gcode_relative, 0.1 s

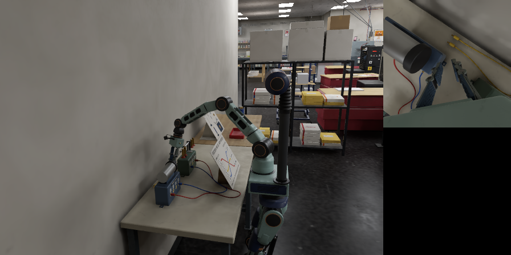R 644 -62 1034, 20 23 -95, 75 -66 -1, 30. Base. Camera -41 1718 1819, 28 -92 -27, -96 -28 -4

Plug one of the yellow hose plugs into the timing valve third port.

G91 G1 X15.8 Y2.9 Z-11.4 A0.6 B0.0 C4.0 S29.9
